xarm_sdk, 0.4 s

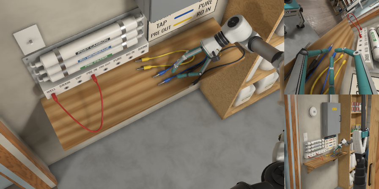R 608 -302 828, 9 81 -58, 89 19 41, 26, tips 0 -19 199, 17 9 199, -17 10 199. Base. Camera 61 162 2092, 37 -21 -90, -49 -87 0
arm.set_servo_cartesian([607.8, -301.9, 827.7, 144.8, -45.1, 128.8])
arm.set_gripper_position(126)
arm.move_thumb(0.0, -19.5, 199.5)
arm.move_index(16.5, 9.3, 199.5)
arm.move_middle(-17.1, 10.0, 199.2)
base.move(0.0, 0.0, 0.0)

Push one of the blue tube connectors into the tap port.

arm.set_servo_cartesian([607.5, -302.9, 825.3, 145.5, -44.6, 129.0])
arm.set_gripper_position(125)
arm.move_thumb(0.0, -19.8, 199.7)
arm.move_index(17.3, 10.1, 199.8)
arm.move_middle(-16.8, 9.8, 199.1)
base.move(0.1, 0.1, 0.0)
